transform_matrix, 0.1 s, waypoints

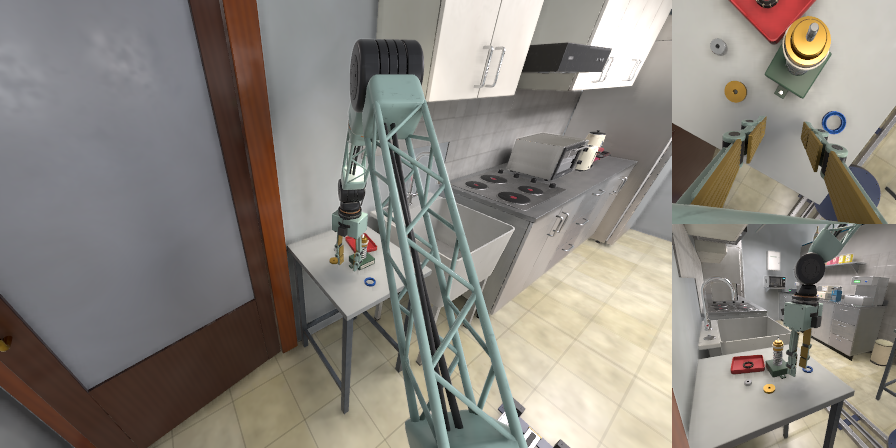R 765 -356 76, 2 -1 -100, -91 -41 -1, 63. Camera 56 162 780, 73 -47 -51, -54 -84 0
matrix: 0.409 -0.913 0.021 0.765 -0.912 -0.409 -0.015 -0.356 0.022 -0.013 -1.000 0.076; gripper: 0.063

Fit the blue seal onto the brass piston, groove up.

matrix: 0.399 -0.917 -0.003 0.703 -0.917 -0.399 -0.002 -0.393 0.001 0.004 -1.000 0.074
